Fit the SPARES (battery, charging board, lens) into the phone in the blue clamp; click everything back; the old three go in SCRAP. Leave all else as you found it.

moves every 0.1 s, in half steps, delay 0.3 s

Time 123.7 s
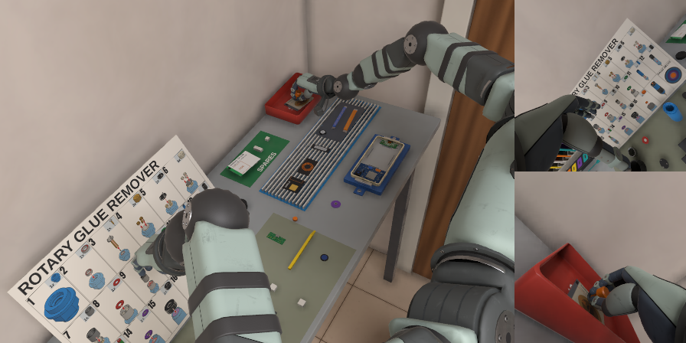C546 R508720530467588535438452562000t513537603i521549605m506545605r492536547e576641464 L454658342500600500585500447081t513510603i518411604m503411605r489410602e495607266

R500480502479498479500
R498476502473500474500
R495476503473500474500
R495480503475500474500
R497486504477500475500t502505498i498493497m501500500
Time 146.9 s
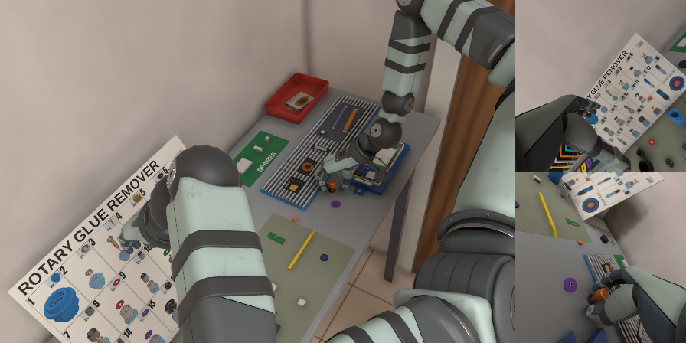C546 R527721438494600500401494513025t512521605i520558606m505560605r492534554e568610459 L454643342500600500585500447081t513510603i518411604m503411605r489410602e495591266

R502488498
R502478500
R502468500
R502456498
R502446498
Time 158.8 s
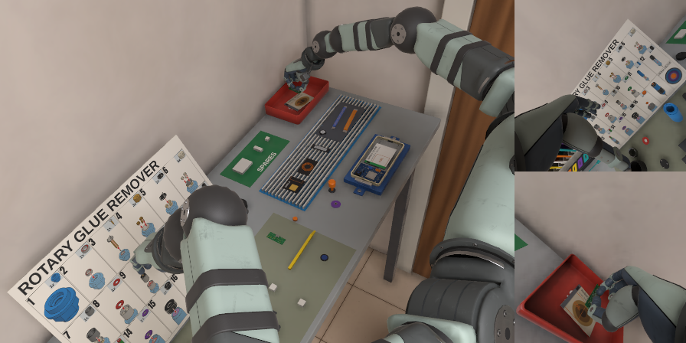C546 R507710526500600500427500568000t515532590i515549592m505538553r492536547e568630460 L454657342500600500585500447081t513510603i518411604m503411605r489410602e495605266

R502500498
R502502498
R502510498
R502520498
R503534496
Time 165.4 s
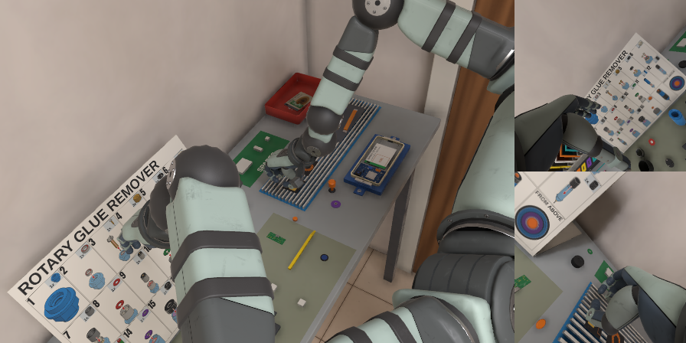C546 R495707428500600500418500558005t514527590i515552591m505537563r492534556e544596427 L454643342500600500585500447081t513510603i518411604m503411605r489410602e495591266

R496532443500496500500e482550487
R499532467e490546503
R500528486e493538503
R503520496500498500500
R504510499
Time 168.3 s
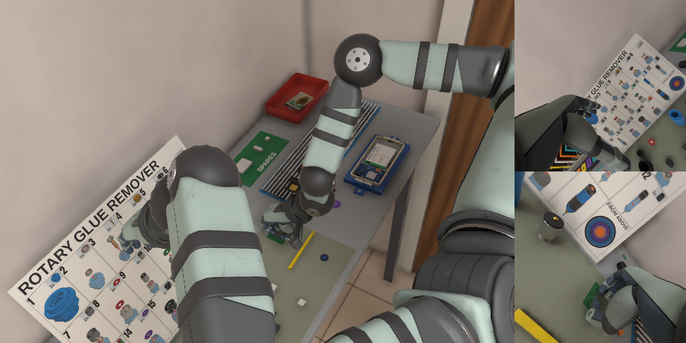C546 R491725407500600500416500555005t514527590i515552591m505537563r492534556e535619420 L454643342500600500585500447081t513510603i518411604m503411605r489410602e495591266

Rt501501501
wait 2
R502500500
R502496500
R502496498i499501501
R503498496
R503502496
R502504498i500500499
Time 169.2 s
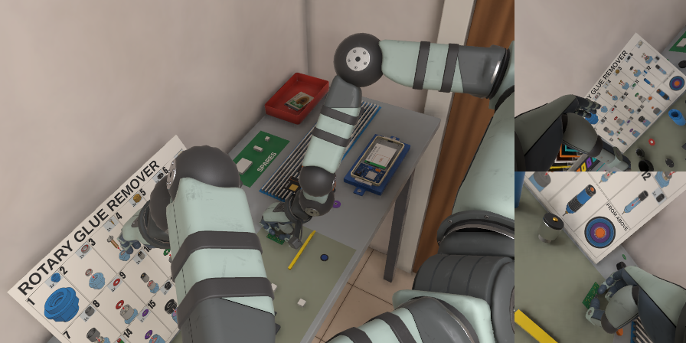C546 R491725407500600500416500555004t515528591i515552592m505537563r492534556e535619420 L454643342500600500585500447081t513510603i518411604m503411605r489410602e495591266

hold
Rt499499500
hold
hold
Rt500499500i500500501
hold
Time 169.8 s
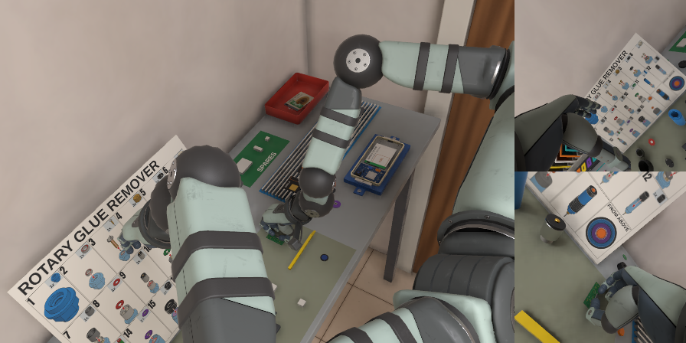C546 R491725406500600500416500555004t515528590i515552591m505537563r492534556e535619419 L454643342500600500585500447081t513510603i518411604m503411605r489410602e495591266

Rt500501500i500499501
Rt500504500i500496500
R504502501
Rt500504500i500496500
Rt500498501i500496501
Rt500500499i500499499
Rt501503498i501497498m500500498r500500498
Rt501505498
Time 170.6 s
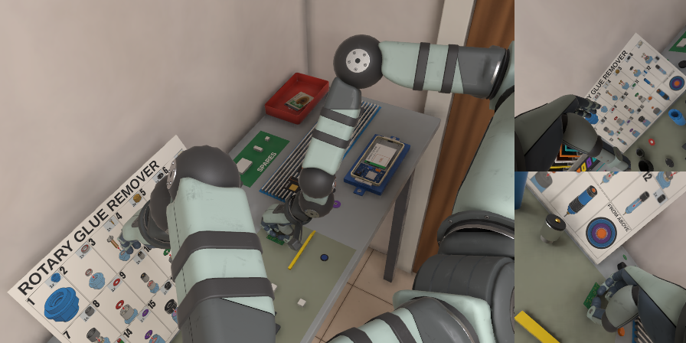C546 R491725406500600500416500555000t514530590i515548591m505537563r492534556e535619419 L454643342500600500585500447081t513510603i518411604m503411605r489410602e495591266

Rm500500497r500500497
hold
Ri500497499m500500498
hold
hold
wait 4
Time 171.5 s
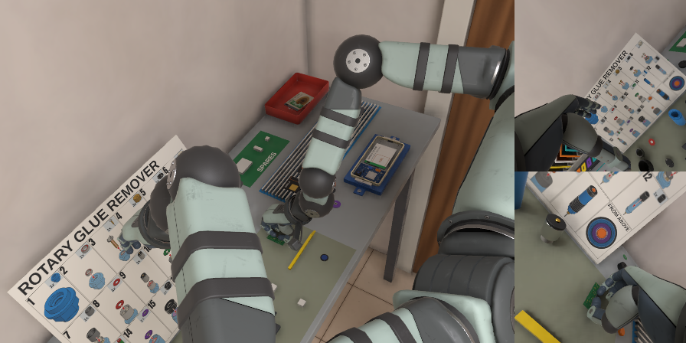C546 R491725406500600500416500555000t514530590i515548591m506537559r492534552e535619419 L454643342500600500585500447081t513510603i518411604m503411605r489410602e495591266

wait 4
R502498502
R502492500
R502484500
R504476501t501504498i501495498m500500499r500501499
R509460505
R518446515t501506497i501494497
R541444536
R563452554t500505498i501496498m500500498r500500498
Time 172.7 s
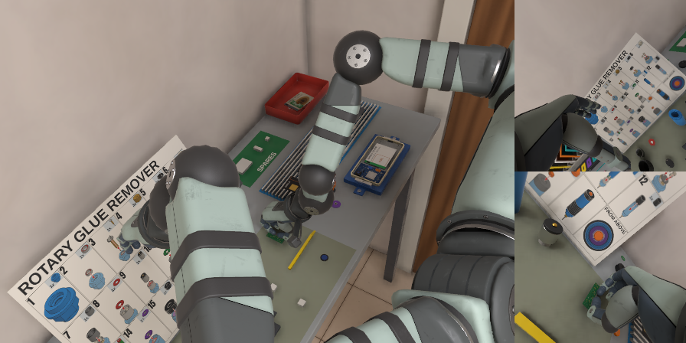C546 R491722406500600500416500555000t515530590i515548591m506537559r492534552e535616420 L453643342500600500585500447081t513510603i518411604m503411605r489410602e495591266

R572470561t499498502i499502502m500500505r500499504
R549488541t499501502i500499502
R518498513t500502502
Rt500504501
Rt500502499i500498499m500500499
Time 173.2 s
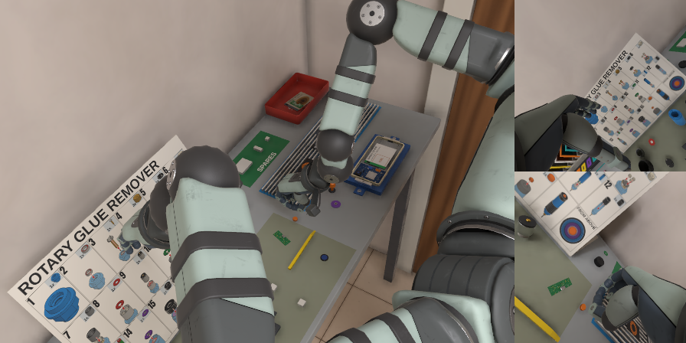C546 R503710417500600500417500555000t515534589i516543590m506536558r492535551e543603430 L454643342500600500585500447081t513510603i518411604m503411605r489410602e495591266

Rt500502498i500497498m500500498r500500498
Rt500502498m500500497
Rr500500498
R499502496500506500500t500501499i500499499
R492504485500512500500t500497500i499503500m500500501r500500501
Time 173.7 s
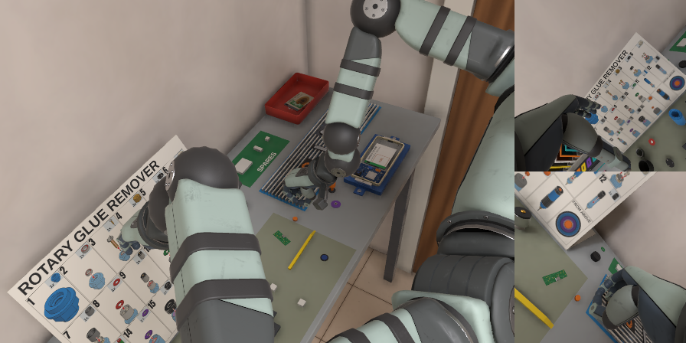C546 R505710418500600500417500555000t514534591i516544592m506536562r492534555e544602432 L453643342500600500585500447081t513510603i518411604m503411605r489410602e495591266

R484508471500516500500t500494500i499507500m499500502r500500502
R475512462500518500500t500493500i499508500
R473518462500520500500m500500502
R477522464500518500500m500500501
R485522476498518500500
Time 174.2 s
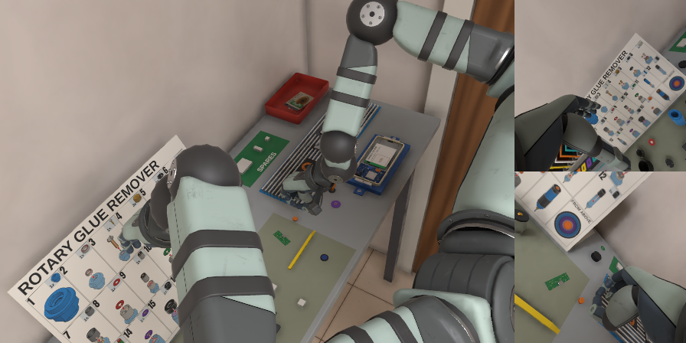C546 R503711415500600500421500561000t514532590i516546591m506536561r492534554e541604427 L454643342500600500585500447081t513510603i518411604m503411605r489410602e495591266

R492520485498518500500
R499514494500512502500
R502508498
R502504500
hold
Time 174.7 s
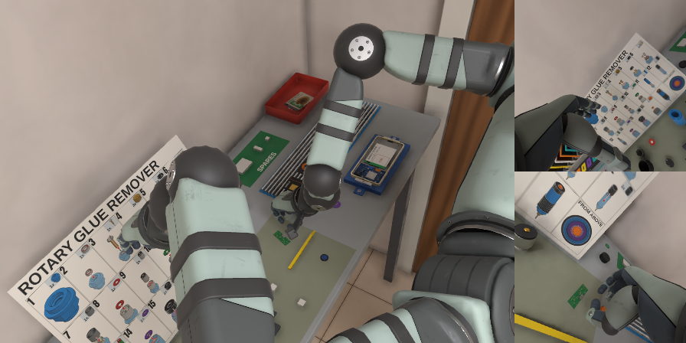C546 R497716407500600499433501574005t514527590i515552591m505536562r492534555e535613416 L454643342500600500585500447081t513510603i518411604m503411605r489410602e495591266

hold
hold
hold
R500510500
R496522497500502500500e500528502
R496524497e497538506
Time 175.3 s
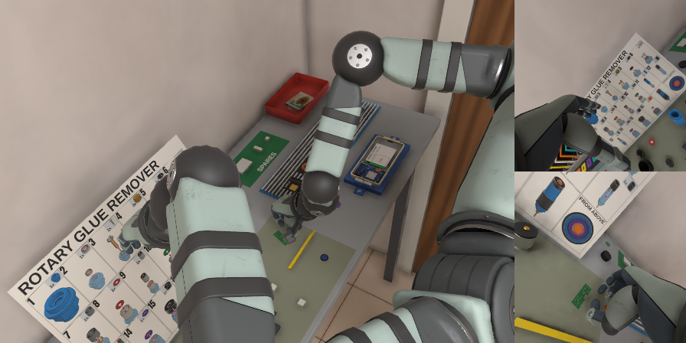C546 R496718407500600500434500576005t514527590i515552591m505536562r492534555e534615415 L454643342500600500585500447081t513510603i518411604m503411605r489410602e495591266

R498520500e499530506
R498514500e498520502
R500510500500500500500e496512497
R502508500e498510498
R504508501e498508498
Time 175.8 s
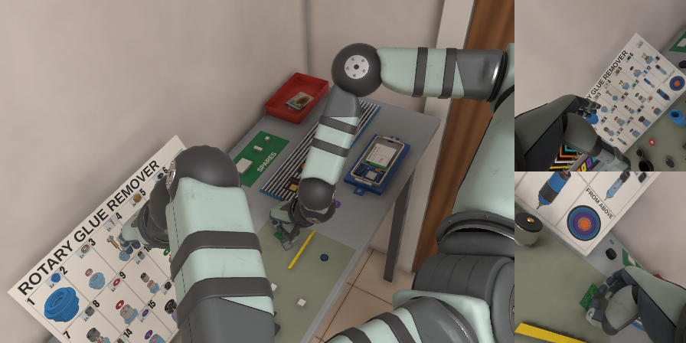C546 R495723406500600500435500576005t514527590i515552591m505536562r492534555e534621416 L453643342500600500585500447081t513510603i518411604m503411605r489410602e495591266

Re500506500
R502504500i500500501
hold
hold
Rt501501501
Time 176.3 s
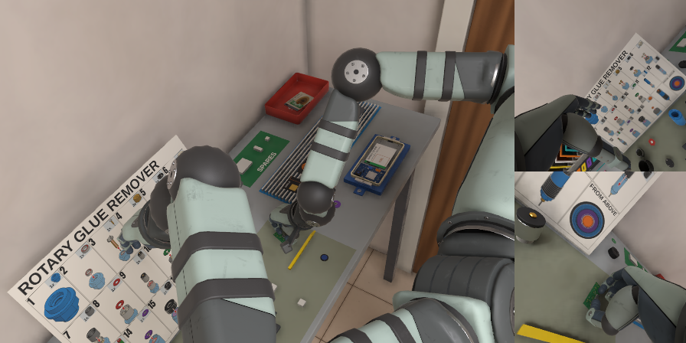C546 R495725406500600500435500576005t514527590i515552591m505536562r492534555e534623416 L454643342500600500585500447081t513510603i518411604m503411605r489410602e495591266

Ri499501502
hold
Rt500500501
Rt500500501
R504502499i499502502
hold
R504500501t500499501
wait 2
Rt500501500i500499501
Rt500505499i501495500
hold
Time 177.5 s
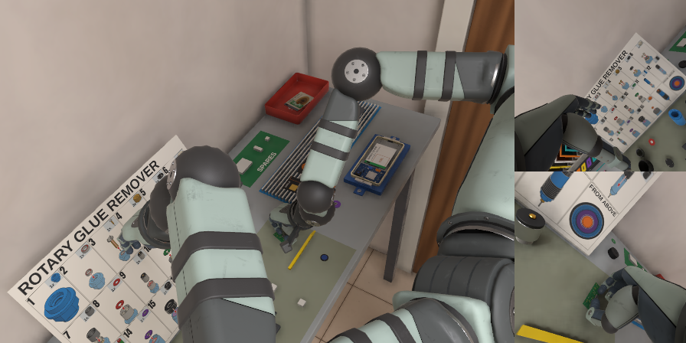C546 R495725406500600500435500576004t515528591i515551592m505536562r492534555e534623416 L454643342500600500585500447081t513510603i518411604m503411605r489410602e495591267

Rt500502500i501495500
Rt500499500i500499500
Rt500503498i500496498m500500499r500500499
Rm500500498r500500498
Rt501505498
Rm500500498r500500498
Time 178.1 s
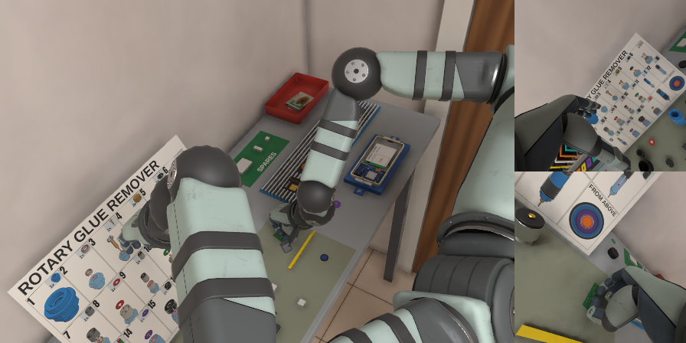C546 R495725406500600500435500576000t515530591i516547592m505536562r492534555e534623416 L454643342500600500585500447081t513510603i518411604m503411605r489410602e495591267

Rm500500498
Ri501496498
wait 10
R502498500
R502494500r500501499
R502492500m500500499
R504488501i501495498
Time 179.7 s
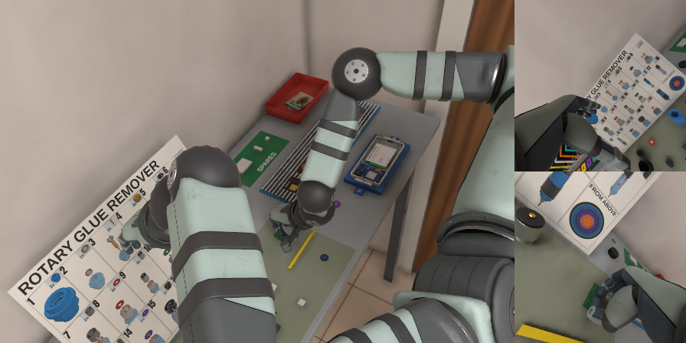C546 R495725406500600500435500576000t515530590i516547592m505537559r492534553e534623416 L454643342500600500585500447081t513510603i518411604m503411605r489410602e495591266

R504484501t501506497i501494497m500500498r500500498
R502482500t501507497m500500498
Rt501508496i501493496m500500498r500500498
Ri501492496m500500498r500501498
hold
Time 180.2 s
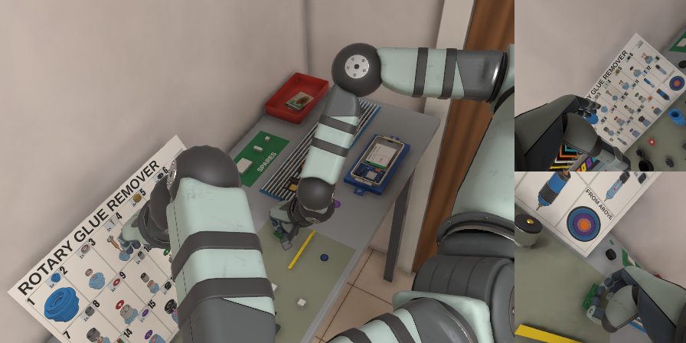C546 R495722406500600500435500576000t515530591i516547592m505537557r492535551e534621416 L454643342500600500585500447081t513510603i518411604m503411605r489410602e495591266

Rt501509495i501491495m500500498r500501498
R504498501m500501498
R504494501t501510495
R502490500
R502486500
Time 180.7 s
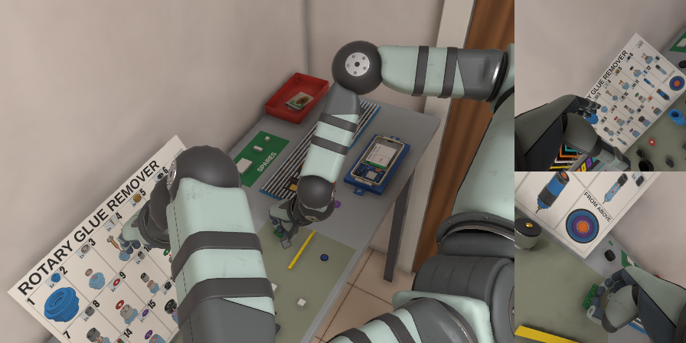C546 R495721406500600500435500576000t515530591i516547592m505537555r492536548e534620416 L454643342500600500585500447081t513510603i518411604m503411605r489410602e495591266

R504478503
R513464510500498500500
R523454520500494500500
R545458537500494500500
R565470556500494500500
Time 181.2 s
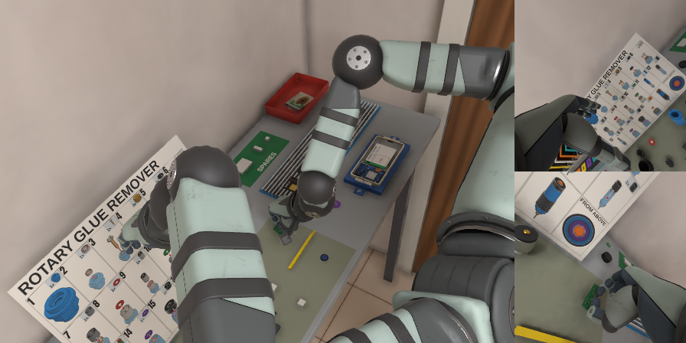C546 R495717407500600500435500576000t515530591i515547592m505538553r492536547e534617417 L454643342500600500585500447081t513510603i518411604m503411605r489410602e495591266

R573484567500492500500e540474574
R575494569500492500500
R575500567500494500500
R577500570500494500500
R575498567500494500500
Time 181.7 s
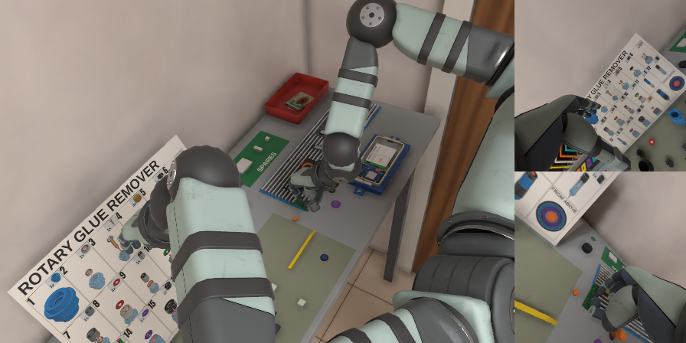C546 R510709420500600500430500571000t515530591i515547592m505538553r492536547e542606430 L454642342500600500585500447081t513510603i518411604m503411605r489410602e495591266

R577498570502494500500e589494584
R579500572502492500500e613496587
R578500574500492500500e639496585
R579500572500494500500e657504573
R579498570502494500500
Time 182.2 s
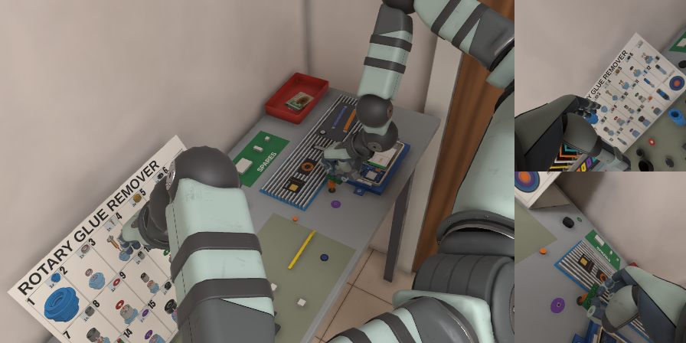C546 R530709438500600500426500567000t515530591i515547592m505538553r492536547e560603451 L454643342500600500585500447081t513510603i518411604m503411605r489410602e495591266

R579498570502492498500
R577498570502492498500
R575502567500492500500
R572510561500490500500
R561518551502490500500
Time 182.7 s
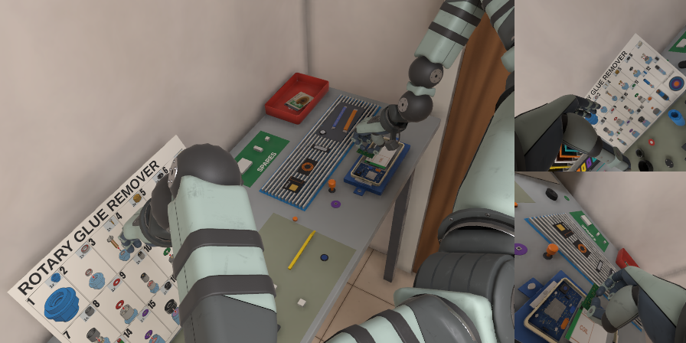C546 R550709458500600500422500562000t515530591i515547592m505538553r492536547e602604468 L454642342500600500585500447081t513510603i518411604m503411605r489410602e495591266

R549524541502492498500
R531526525500494498500
R516526512500494498500
R510518503e514524500
R506510499e510518499
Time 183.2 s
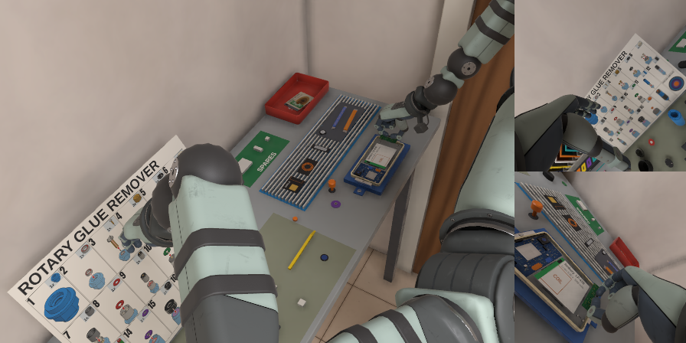C546 R566713472500600500417500556000t515530591i515547592m505538553r492536547e626606465 L454642342500600500585500447081t513510603i518411604m503411605r489410602e495591266

hold
hold
hold
hold
hold
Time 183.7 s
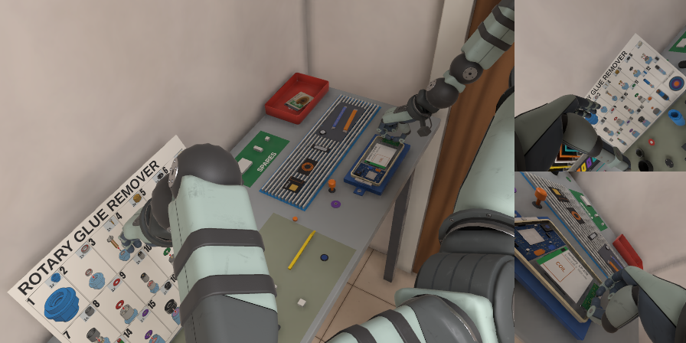C546 R567717473500600500416500554000t515530591i515547592m505538553r492536547e629611466 L454642342500600500585500447081t513510603i518411604m503411605r489410602e495591266

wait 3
R500498498
hold
R501498496
hold
hold
R500506500
R500510502500502502500
